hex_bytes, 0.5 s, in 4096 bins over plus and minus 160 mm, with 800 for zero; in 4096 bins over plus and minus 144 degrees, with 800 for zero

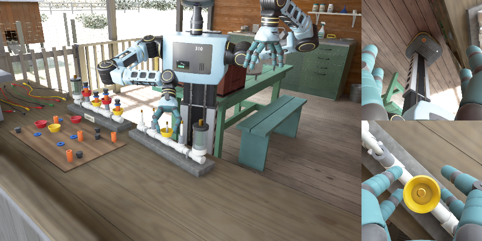R -44 480 1007, -2 76 -65, -100 0 2, 49, tips 18 -33 131, 19 33 131, -19 33 131, -19 -33 131. L 312 211 1017, 0 100 0, -93 0 -38, 112, tips 19 66 131, 19 -66 131, -19 -66 131, -19 66 131. Base. Camera 1465, 1 40 92, 100 -3 0

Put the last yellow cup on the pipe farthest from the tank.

80080080080080080037E8007007FE8008EF8008009108068006F1809800800800800800800000800800800800800800800800800800800800800800800
